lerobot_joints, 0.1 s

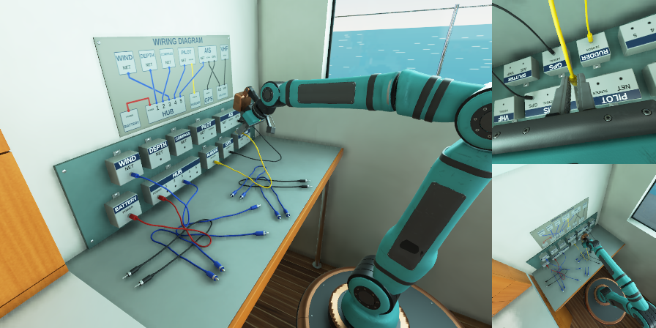R joints 14 -17 114 8 38 -11, 627 -124 203, 70 -9 -70, 13 99 0, 12. Camera 107 696 531, 47 -76 -44, -86 -51 -4
{"j1.pos": 14.2, "j2.pos": -16.8, "j3.pos": 113.7, "j4.pos": 7.9, "j5.pos": 38.3, "j6.pos": -11.2, "grip.pos": 11}

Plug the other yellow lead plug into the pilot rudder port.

{"j1.pos": 11.4, "j2.pos": -11.4, "j3.pos": 110.3, "j4.pos": 13.5, "j5.pos": 36.7, "j6.pos": -18.6, "grip.pos": 0}
